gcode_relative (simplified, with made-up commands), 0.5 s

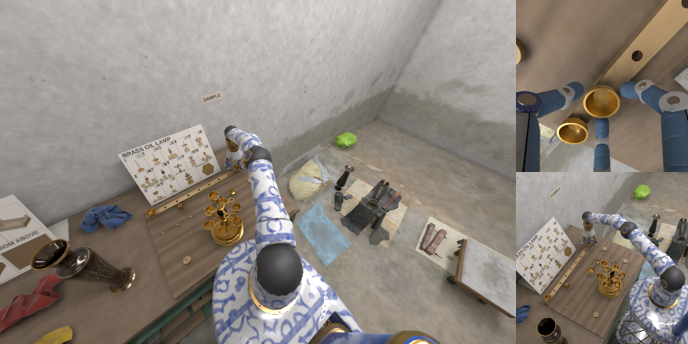R 662 -227 50, 0 0 -100, 99 14 0, 48, tips 0 -31 146, 28 16 146, -28 16 147. Base. Camera 3 104 825, 53 -40 -75, -60 -80 0

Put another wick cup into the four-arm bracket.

G91 G1 X0.0 Y0.0 Z0.0 A0.0 B0.0 C0.0 S34.7
M100 (thumb) 0.0 6.8 0.0
M100 (index) -6.3 -3.3 0.1
M100 (middle) 6.4 -3.5 0.1
